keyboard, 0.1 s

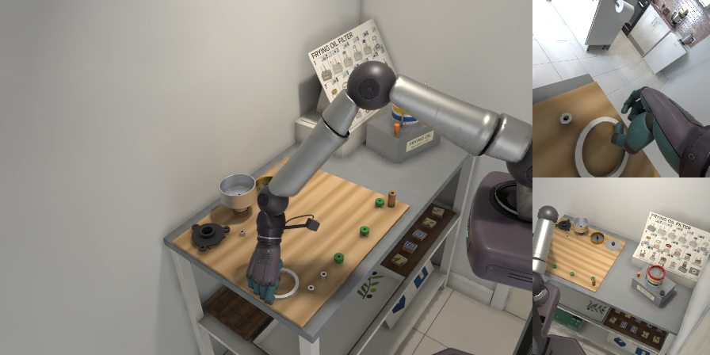R -54 879 719, 0 100 0, -26 0 -97, 9, tips 18 30 106, 18 65 108, 7 44 74, -10 40 66, -22 40 60. Base. Camera 1769, -5 59 81, 100 8 0

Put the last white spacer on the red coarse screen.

> f4
